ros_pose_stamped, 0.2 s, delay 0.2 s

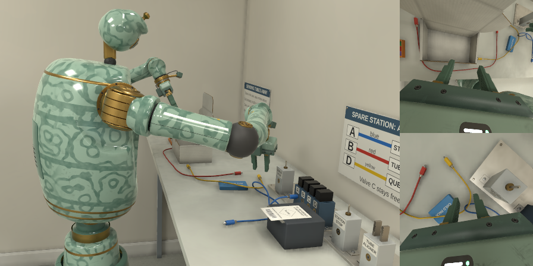R 582 -113 90, 25 21 -94, 66 -75 0, 33. L 417 360 227, 35 -35 -87, -30 -92 25, 54. Base. Camera -110 -1192 506, 38 90 -23, 93 -38 3
right_pose: {position: {x: 0.5817, y: -0.1131, z: 0.0897}, orientation: {x: -0.922, y: -0.348, z: -0.157, w: 0.057}}
right_gripper: {position: 0.0326}
left_pose: {position: {x: 0.4169, y: 0.3598, z: 0.2271}, orientation: {x: 0.959, y: -0.124, z: 0.204, w: 0.154}}
left_gripper: {position: 0.0540}
base: {forward: 0.0000, left: 0.0000, turn_left: 0.000}

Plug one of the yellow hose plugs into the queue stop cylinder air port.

right_pose: {position: {x: 0.6116, y: -0.0249, z: 0.0732}, orientation: {x: -0.829, y: -0.530, z: -0.151, w: 0.093}}
left_pose: {position: {x: 0.4170, y: 0.3598, z: 0.2271}, orientation: {x: 0.959, y: -0.124, z: 0.204, w: 0.155}}
base: {forward: -0.0001, left: 0.0000, turn_left: 0.000}
